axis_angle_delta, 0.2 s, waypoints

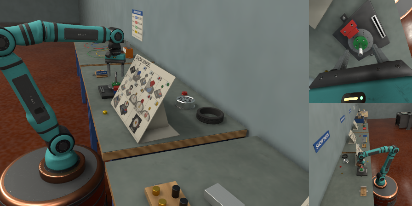R 355 212 116, 0 1 -100, -100 7 0, 68. Base. Camera 583 -1157 535, 0 92 -40, 100 1 4

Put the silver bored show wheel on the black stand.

position: 0.0 -0.2 0.0; rotation: 0.93 0.38 0.04 0.1
base: -0.6 1.3 -1.4
